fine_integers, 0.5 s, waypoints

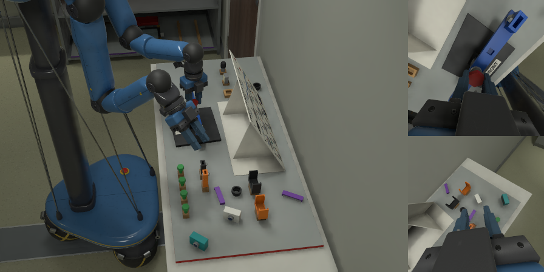R 392 -502 299, 50 -47 -73, -68 -73 0, 33. L 415 -128 147, 0 0 -100, -90 -43 0, 30. Base. Camera 257 -1551 1348, 10 71 -70, 99 -13 0
39216,-50226,29930,25088,-9906,9851,3323,41544,-12846,14732,26545,-16771,-52,2997,0,0,0

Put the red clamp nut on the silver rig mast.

39271,-50232,29906,25090,-9905,9843,3323,41517,-12837,14515,13400,-28485,55,1907,-2,-2,-1
